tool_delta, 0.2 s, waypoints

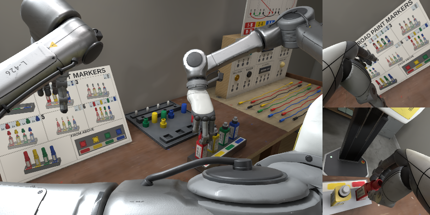R 144 415 646, 1 100 1, 11 1 -99, 18, tips 16 33 134, 27 67 135, 7 69 135, -11 46 60. L -250 256 557, 0 100 0, 61 0 -79, 104, tips 9 10 133, 25 -112 135, 7 -113 135, -11 -113 131. Base. Camera 530, 1 44 90, 100 -3 0

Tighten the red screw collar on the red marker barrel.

R501500500499499555485t503528489i497486495m499485494r500500500 L500500500500500500500 B500500500
